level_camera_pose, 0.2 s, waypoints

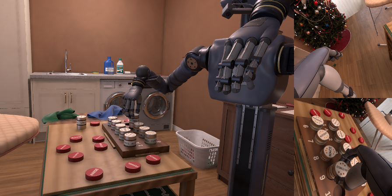R -51 236 969, 0 100 0, -45 0 -89, 36, tips 16 21 124, 25 72 125, 7 71 125, -10 43 56, -22 42 51. L 182 33 421, 0 100 0, 76 0 65, 96, tips 15 12 123, 21 -106 124, 4 -106 125, -13 -107 122, -28 -104 102. Base. Camera 334, 1 16 99, 100 -4 0
R487559492500600500455500411036t500500500i500500500m500500500r500500500l500500500 L545508355500600500576500565096t500500500i500500500m500500500r500500500l500500500 B500500500

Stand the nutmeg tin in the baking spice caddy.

R487559492500600500455500411021t505543482i497477493m498478491
